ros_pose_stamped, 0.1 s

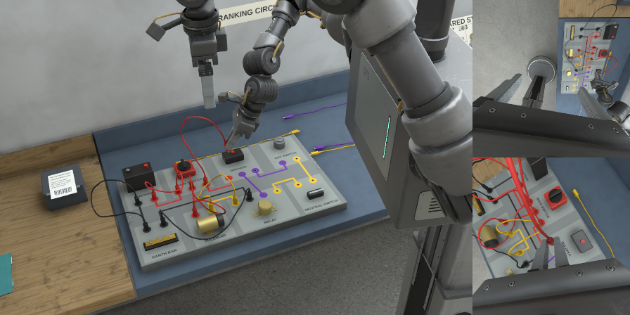R 394 -446 160, 48 -4 -87, -7 -100 1, 13. L 451 -80 590, 0 0 -100, 0 -100 0, 110. Base. Camera 470 828 1135, -6 -78 -63, -99 12 -5
right_pose: {position: {x: 0.3938, y: -0.4460, z: 0.1600}, orientation: {x: 0.967, y: -0.031, z: 0.251, w: 0.015}}
right_gripper: {position: 0.0126}
left_pose: {position: {x: 0.4505, y: -0.0797, z: 0.5900}, orientation: {x: -1.000, y: -0.002, z: 0.001, w: 0.002}}
left_gripper: {position: 0.1100}
base: {forward: 0.0000, left: 0.0000, turn_left: 0.000}

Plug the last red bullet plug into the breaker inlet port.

right_pose: {position: {x: 0.3991, y: -0.4422, z: 0.1362}, orientation: {x: 0.954, y: -0.044, z: 0.295, w: 0.017}}
right_gripper: {position: 0.0000}
left_pose: {position: {x: 0.4503, y: -0.0796, z: 0.5898}, orientation: {x: -1.000, y: -0.002, z: 0.001, w: 0.002}}
base: {forward: -0.0001, left: 0.0000, turn_left: 0.000}
